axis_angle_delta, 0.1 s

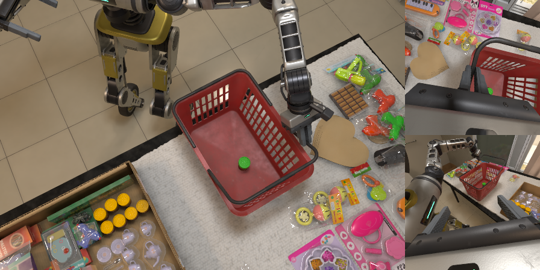R 280 -54 506, -5 89 -45, 99 10 11, 110. L 332 713 291, 39 41 -83, 72 -69 0, 9. Camera 731 509 1241, -33 -9 -94, -28 96 0

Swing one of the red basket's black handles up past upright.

right position: 0.0 -0.1 0.0; rotation: 0.42 -0.64 -0.64 0.1
left position: -1.3 -1.4 1.9; rotation: 0.72 -0.70 0.00 8.6; gripper: 0.7
